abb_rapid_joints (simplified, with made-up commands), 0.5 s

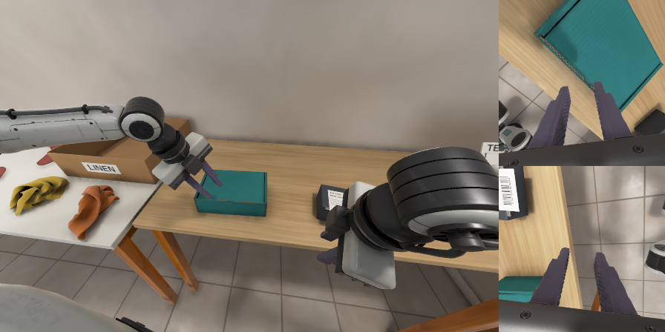R joints 105 31 -92 129 -93 83 11, 369 -59 160, 28 10 -96, -96 5 -27, 36. L joints 118 72 -112 127 90 -68 126, 436 256 156, 34 -19 -92, 88 -29 38, 34. Torso joints 307. Base. Camera 150 32 509, 74 28 -61, 36 -93 0
T_ROB_R: MoveAbsJ [105.1,31.2,-92.5,129.2,-93.4,82.6,11.1], v10, fine, tool0;
T_ROB_R: g_MoveTo 36.0;
T_ROB_L: MoveAbsJ [118.2,72.4,-112.3,126.9,89.8,-67.9,125.8], v10, fine, tool0;
T_ROB_L: g_MoveTo 34.0;
Set_torso [307.1];
Set_base [0.0,0.0,0.0];

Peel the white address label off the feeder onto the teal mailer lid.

T_ROB_R: MoveAbsJ [99.0,46.2,-100.4,131.4,-120.6,70.0,-1.7], v300, fine, tool0;
T_ROB_L: MoveAbsJ [115.2,64.2,-113.1,108.6,95.5,-74.8,130.2], v150, fine, tool0;
T_ROB_L: g_MoveTo 0.0;
Set_base [-0.2,0.0,0.0];
